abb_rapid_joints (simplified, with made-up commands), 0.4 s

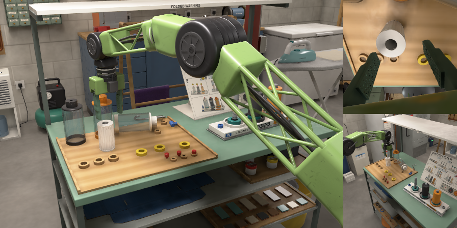R joints -19 55 48 0 76 1, 1057 345 140, 2 0 -100, 31 -95 0, 74. Torso joints 546. Base. Camera -56 568 592, 86 -35 -38, -38 -92 0
MoveAbsJ [-19.2,55.1,48.2,-0.3,75.8,1.2], v10, fine, tool0;
g_MoveTo 73.7;
Set_torso [546.0];
Set_base [0.0,0.0,0.0];

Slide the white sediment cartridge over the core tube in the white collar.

MoveAbsJ [-19.9,56.8,46.4,-0.2,77.0,0.9], v60, fine, tool0;
Set_base [0.0,0.1,0.0];
